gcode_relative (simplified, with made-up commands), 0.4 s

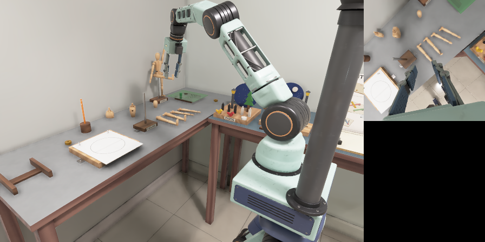R 664 -248 1186, 27 -13 -95, -43 -90 0, 45. Base. Camera -109 667 1438, 56 -73 -40, -79 -61 1

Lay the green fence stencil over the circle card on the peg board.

M100 (base) 105.3 -55.3 -8.6
